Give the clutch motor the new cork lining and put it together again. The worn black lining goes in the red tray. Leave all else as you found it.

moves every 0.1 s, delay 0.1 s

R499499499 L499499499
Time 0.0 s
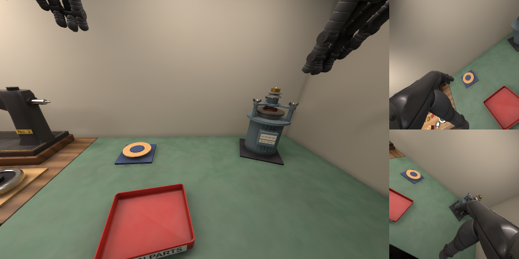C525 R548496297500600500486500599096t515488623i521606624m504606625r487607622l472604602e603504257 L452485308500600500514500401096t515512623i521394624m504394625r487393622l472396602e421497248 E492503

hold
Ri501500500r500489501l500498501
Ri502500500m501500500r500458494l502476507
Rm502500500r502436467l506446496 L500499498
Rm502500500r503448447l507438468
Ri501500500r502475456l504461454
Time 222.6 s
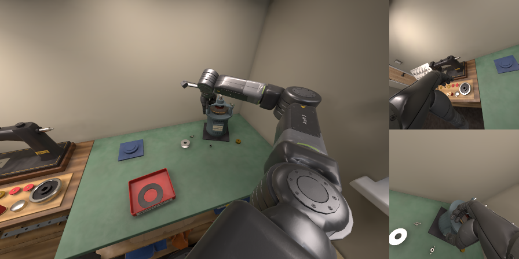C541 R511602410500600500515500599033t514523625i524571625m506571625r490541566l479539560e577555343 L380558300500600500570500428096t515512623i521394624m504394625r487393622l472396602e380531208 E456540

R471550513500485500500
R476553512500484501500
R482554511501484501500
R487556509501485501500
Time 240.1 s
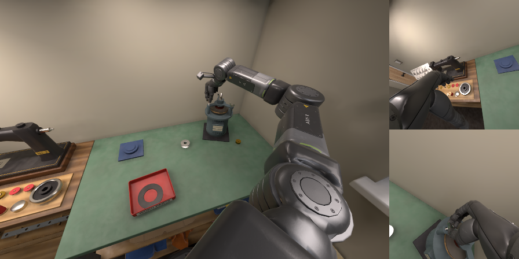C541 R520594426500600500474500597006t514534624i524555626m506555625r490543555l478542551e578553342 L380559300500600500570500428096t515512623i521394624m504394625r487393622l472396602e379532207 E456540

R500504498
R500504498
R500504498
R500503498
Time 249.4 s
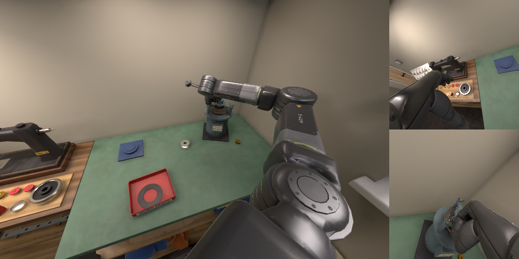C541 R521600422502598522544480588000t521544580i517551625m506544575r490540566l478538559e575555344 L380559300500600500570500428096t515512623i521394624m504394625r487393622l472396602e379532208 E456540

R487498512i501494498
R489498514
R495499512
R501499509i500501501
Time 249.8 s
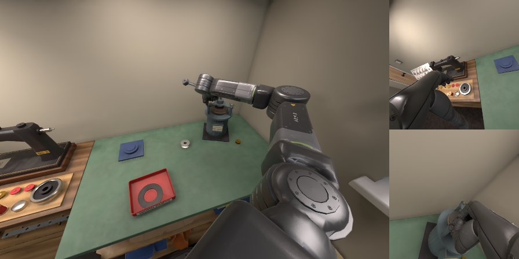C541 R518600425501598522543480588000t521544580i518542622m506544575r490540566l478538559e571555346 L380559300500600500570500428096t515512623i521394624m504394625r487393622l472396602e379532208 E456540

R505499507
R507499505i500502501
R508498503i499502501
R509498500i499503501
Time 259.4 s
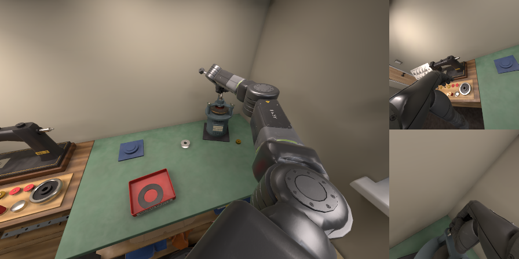C541 R543600453508597521567479571000t521544580i517551626m506544574r490540566l478538559e557556351 L380559300500600500570500428096t515512623i521394624m504394625r487393622l472396602e380531207 E456540

R501498487
R498498487
R496498488
R494498491
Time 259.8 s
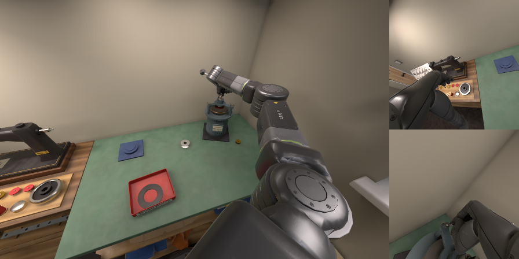C541 R543600449508597521567479571000t521544580i516554626m506544574r490540566l478538559e560556350 L380559300500600500570500428096t515512623i521394624m504394625r487393622l472396602e379532207 E456540

R492498494i500497499
R491498497i500496499
R491498499i501494498
R491498502i501494498
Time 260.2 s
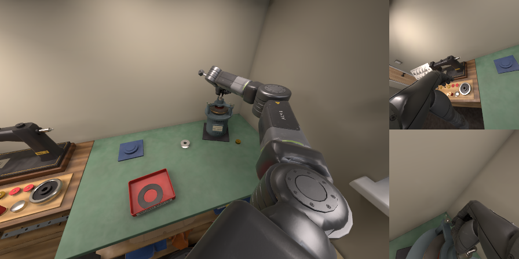C541 R541600447508597521568479571000t521544580i516555626m506544574r490540566l478538559e561556350 L380559300500600500570500428096t515512623i521394624m504394625r487393622l472396602e379532207 E456540

R491498505i501494498
R491498508i501494498
R490498512i501494498
R490498515i501496499
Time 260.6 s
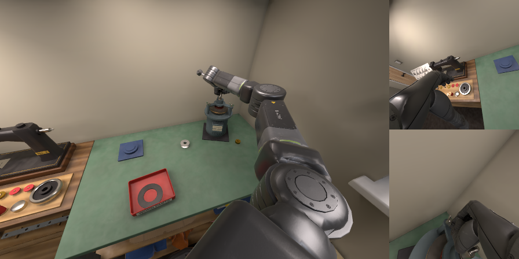C541 R539600449508598521568479570000t521544580i517547624m506544574r490540566l478538559e557556352 L380559300500600500570500428096t515512623i521394624m504394625r487393622l472396602e379532208 E456540

R491498516i500498500
R499500513i500500501
R504499509i500501501
R507498505i500502501
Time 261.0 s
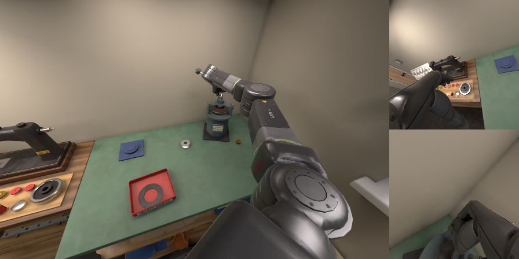C541 R538600454508597521567480571000t521544580i518541622m506544574r490540566l478538559e551556353 L380559300500600500570500428096t515512623i521394624m504394625r487393622l472396602e380531208 E456540

R509498501i499505502
R509498498i499504502
R509498496i499504502
R509498494i499505502
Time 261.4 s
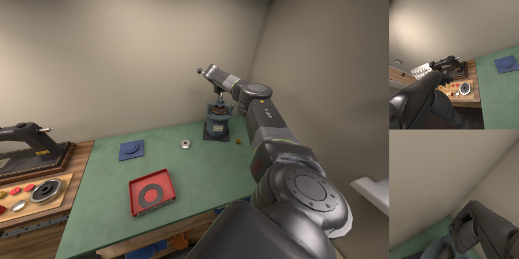C541 R540600455507597521567479571000t521544580i518544623m506544574r490540566l478538559e549556353 L380559300500600500570500428096t515512623i521394624m504394625r487393622l472396602e380531207 E456540

R508498491i498506502
R508498489
R507499487i499503501
R504498486
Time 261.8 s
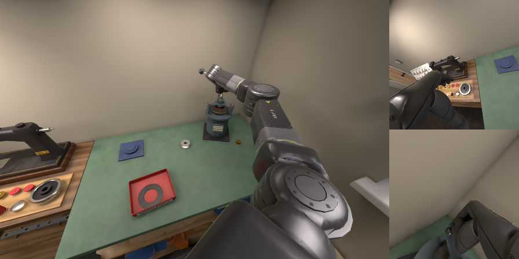C541 R543600453508597521567479571000t521544580i517550625m506544574r490540566l478538559e555556351 L380559300500600500570500428096t515512623i521394624m504394625r487393622l472396602e380531207 E456540

R501498486
R498498487
R496499489i500498499
R493498492i500497499
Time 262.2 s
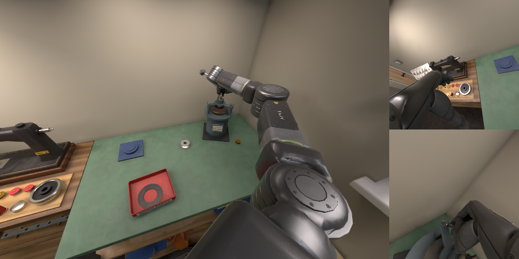C541 R543600449508597521568479571000t521544580i516553626m506544574r490540566l478538559e560556350 L380559300500600500570500428096t515512623i521394624m504394625r487393622l472396602e379532207 E456540

R492498494i501494498
R492498497i501491497
R491498500
R491498503i501491497
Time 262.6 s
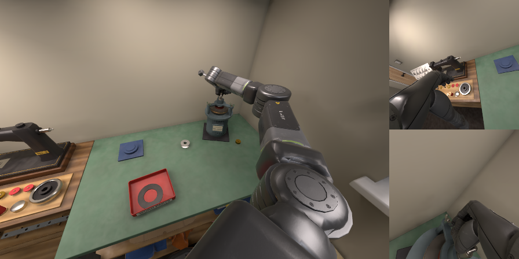C541 R541600447508597521568479571000t521544580i516552626m506544574r490540566l478538559e561556350 L380559300500600500570500428096t515512623i521394624m504394625r487393622l472396602e379532207 E456540

R491498505
R492498508
R491498511
R495499512i500501500
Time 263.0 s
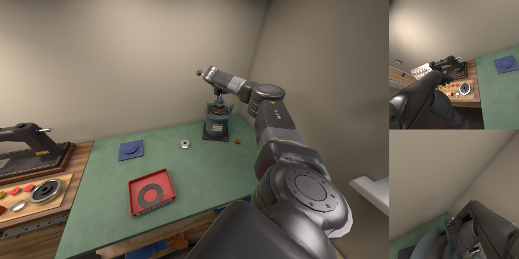C541 R538600449508597521568479571000t521544580i518543623m506544574r490540566l478538559e556556352 L380559300500600500570500428096t515512623i521394624m504394625r487393622l472396602e379532208 E456540

R498499511i499502501
R503499510
R505498507i499505502
R506498504i499506502
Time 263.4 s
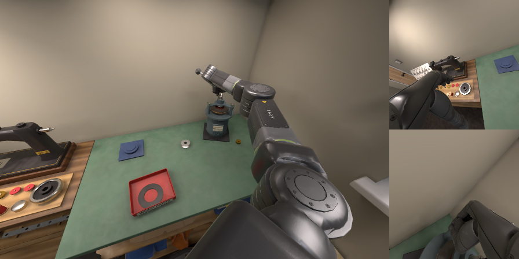C541 R538600454508597521567479571000t521544580i518543623m506544574r490540566l478538559e550556353 L380559300500600500570500428096t515512623i521394624m504394625r487393622l472396602e380532208 E456540

R506498501
Ri498507502
Ri498508502
Ri499506502
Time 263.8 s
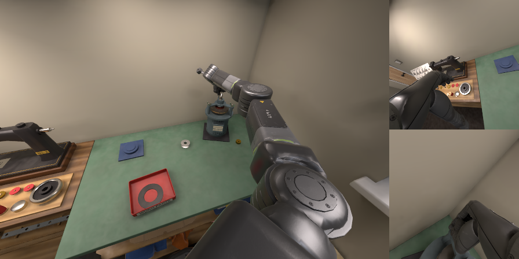C541 R539600455507597521567479571000t521543580i518544623m506544574r490540566l478538559e549556353 L380559300500600500570500428096t515512623i521394624m504394625r487393622l472396602e380531207 E456540

Ri499506502
Ri499506502
Ri499507502
hold
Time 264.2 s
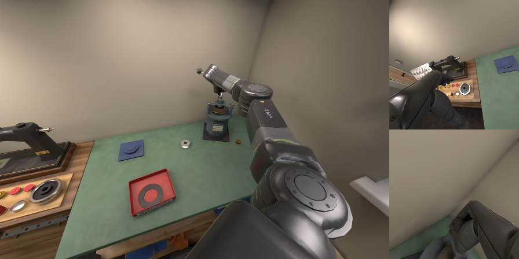C541 R539600455508597521567479571000t521544580i517547624m506544574r490540566l478538559e549556353 L380559300500600500570500428096t515512623i521394624m504394625r487393622l472396602e380531207 E456540

Ri499505501
hold
R505498498
R508498497
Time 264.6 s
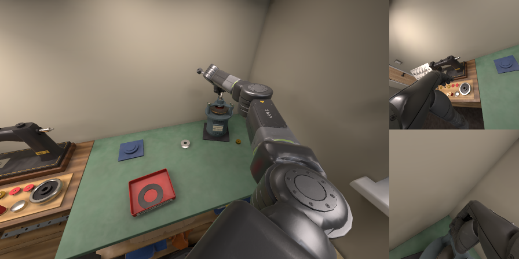C541 R539600455508597521567479571000t521544580i517548625m506544574r490540566l478538559e549556353 L380559300500600500570500428096t515512623i521394624m504394625r487393622l472396602e380531207 E456540

R509498495i499506502
R508498492
R507498490
R506498488i499503501
